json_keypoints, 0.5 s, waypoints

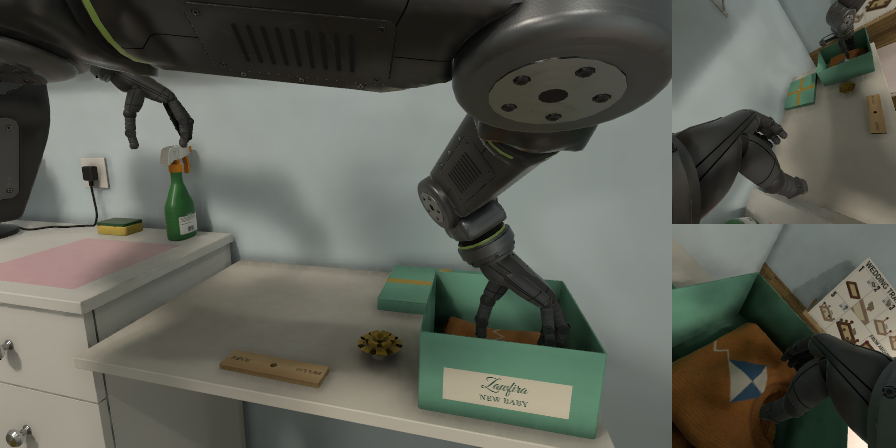R 467 -458 65, -3 10 -99, 31 -94 -11, 62, tips 13 2 105, 18 77 105, 3 77 105, -10 77 102, -22 76 91. L 383 72 312, 0 0 -100, -80 61 0, 59, tips 12 -3 105, 18 -75 106, 3 -75 105, -11 -76 103, -23 -77 91. Base. Camera -58 -512 326, 84 50 -22, 50 -86 -2
{"right": {"points": [470.4, -470.5, 184.8, 453.9, -419.4, 69.8, 479.5, -497.1, 61.1], "thumb": [12.7, 2.0, 104.6], "index": [18.0, 77.1, 105.4], "middle": [3.4, 76.6, 105.1], "ring": [-10.5, 77.5, 102.3], "little": [-22.4, 75.7, 91.4]}, "left": {"points": [382.1, 72.4, 432.1, 351.0, 96.5, 312.0, 414.0, 48.4, 312.2], "thumb": [12.4, -3.5, 104.6], "index": [17.8, -75.3, 105.5], "middle": [3.1, -75.3, 105.3], "ring": [-10.8, -75.7, 102.6], "little": [-23.1, -77.1, 91.0]}, "base": [0.0, 0.0, 0.000]}

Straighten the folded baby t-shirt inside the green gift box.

{"right": {"points": [470.9, -471.1, 145.9, 455.1, -418.2, 31.7, 478.8, -496.1, 21.9], "thumb": [12.9, 2.4, 104.6], "index": [18.1, 77.1, 105.4], "middle": [3.4, 76.5, 105.1], "little": [-23.1, 78.4, 90.1]}, "left": {"points": [381.9, 72.3, 432.2, 351.0, 96.2, 312.0, 413.6, 48.4, 312.3], "index": [17.7, -74.9, 105.5], "middle": [3.0, -75.5, 105.3], "ring": [-10.7, -75.3, 102.6], "little": [-23.0, -77.6, 91.1]}, "base": [-0.1, 0.0, 0.000]}
